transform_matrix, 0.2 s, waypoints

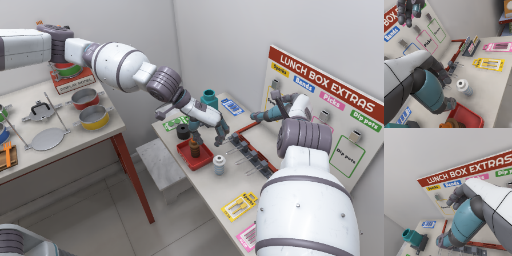R 737 82 1084, -11 81 -57, 99 14 0, 84, tips 21 6 153, 30 110 155, 6 110 155. L 586 184 926, 5 -2 -100, -87 50 -6, 38, tips 21 -29 153, 30 -87 154, 5 -88 155. Base. Camera 348 -366 1576, 23 68 -70, 92 -38 -7
right matrix: -0.074 0.991 -0.114 0.737 0.567 0.136 0.813 0.082 0.821 -0.005 -0.571 1.084; gripper: 0.084; thumb: 0.021 0.006 0.153; index: 0.030 0.110 0.155; middle: 0.006 0.110 0.155
left matrix: -0.499 -0.865 0.052 0.586 -0.867 0.498 -0.023 0.184 -0.006 -0.056 -0.998 0.926; gripper: 0.038; thumb: 0.021 -0.029 0.153; index: 0.030 -0.087 0.154; middle: 0.005 -0.088 0.155
base: 0.000 0.000 0.000

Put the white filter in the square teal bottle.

right matrix: -0.074 0.991 -0.114 0.737 0.566 0.136 0.813 0.082 0.821 -0.004 -0.571 1.084; index: 0.030 0.111 0.155
left matrix: -0.575 -0.816 0.057 0.600 -0.818 0.574 -0.041 0.151 0.001 -0.070 -0.998 0.918; thumb: 0.021 -0.028 0.153; index: 0.030 -0.086 0.154
